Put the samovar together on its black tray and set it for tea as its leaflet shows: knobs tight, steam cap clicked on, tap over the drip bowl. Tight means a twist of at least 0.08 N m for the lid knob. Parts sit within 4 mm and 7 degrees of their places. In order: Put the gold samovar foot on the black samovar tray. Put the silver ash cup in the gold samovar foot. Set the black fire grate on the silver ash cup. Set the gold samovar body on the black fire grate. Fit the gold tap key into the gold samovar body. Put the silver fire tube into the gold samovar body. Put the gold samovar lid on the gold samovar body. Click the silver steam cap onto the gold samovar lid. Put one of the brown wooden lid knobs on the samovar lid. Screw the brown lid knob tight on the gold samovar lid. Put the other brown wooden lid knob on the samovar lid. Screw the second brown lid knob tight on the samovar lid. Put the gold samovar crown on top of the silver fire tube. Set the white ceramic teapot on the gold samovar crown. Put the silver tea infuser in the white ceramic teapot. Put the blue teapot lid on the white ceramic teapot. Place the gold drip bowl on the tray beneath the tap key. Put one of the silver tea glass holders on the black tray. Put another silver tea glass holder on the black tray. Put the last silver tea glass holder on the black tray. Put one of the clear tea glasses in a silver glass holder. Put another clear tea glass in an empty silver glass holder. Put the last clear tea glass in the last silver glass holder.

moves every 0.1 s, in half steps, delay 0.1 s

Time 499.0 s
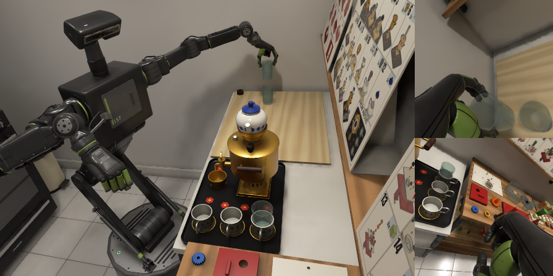C534 R421640406500600500583500444008t517531606i518564608m507543574r490541566l478539560e329613398 L558649635501600500401501485058t515490625i524418625m506418625r490458556l478458551e460617631

L434492412499512502500e453518523
L434500407499512502500
L436500408497512501500
L434500407499512502500
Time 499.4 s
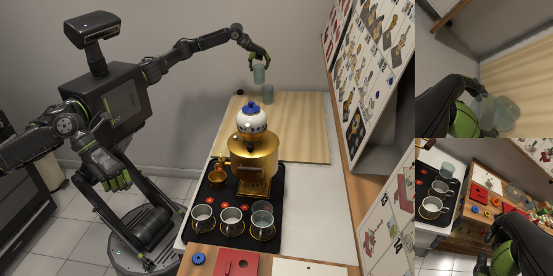C534 R421640406500600500583500444008t517531606i518564608m507543574r490541566l478539560e329613398 L545648616501600500400501493058t515490625i524418625m506418625r490458556l478458551e450620636

L434500407499512502500
L434502407499512502500e480510506
L434502407497512503500
L435500405497512503500
